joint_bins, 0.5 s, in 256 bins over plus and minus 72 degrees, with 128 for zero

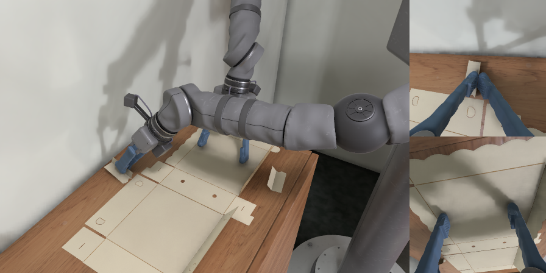R joints 102 29 -135 107 -116 39 -151, 528 -104 816, 23 25 -94, -73 68 0, 110. L joints 66 -7 -73 36 56 -53 -164, 784 -85 826, 60 -22 -77, -65 -70 -30, 0. Camera 712 566 1426, -15 -76 -63, -98 20 0

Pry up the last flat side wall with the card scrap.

128 128 128 128 128 128 128 226 128 129 128 130 127 128 129 0
